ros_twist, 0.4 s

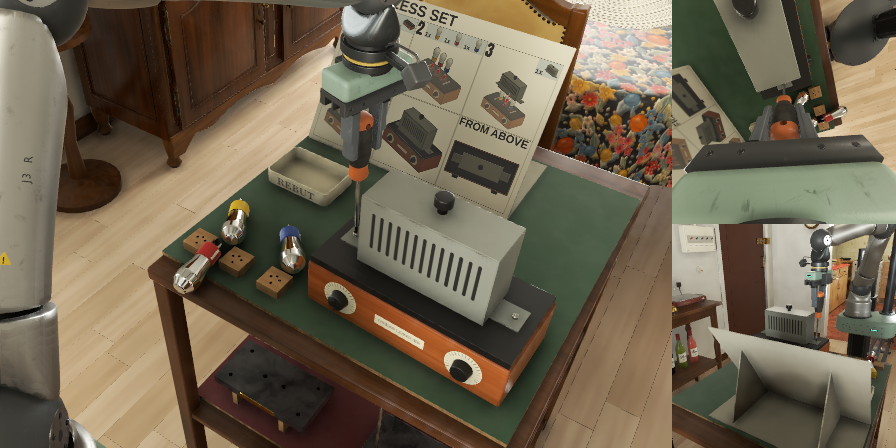R 575 -45 264, 0 0 -100, -96 29 0, 31. Camera -85 -407 794, 64 38 -67, 54 -84 3

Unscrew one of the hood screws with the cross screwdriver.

twist: {linear: {x: -0.001, y: 0.000, z: 0.009}, angular: {x: 0.00, y: -0.01, z: 1.87}}
gripper: {position: 0.022}
